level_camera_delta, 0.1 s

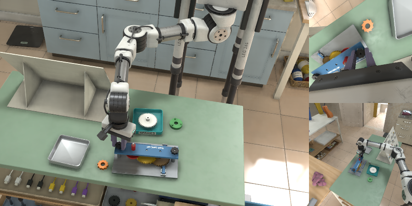R -68 1065 810, 0 100 0, -92 0 39, 26. Base. Camera 2008, 4 72 69, 100 -6 0

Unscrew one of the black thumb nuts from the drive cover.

R501500500501493501515 B500500500
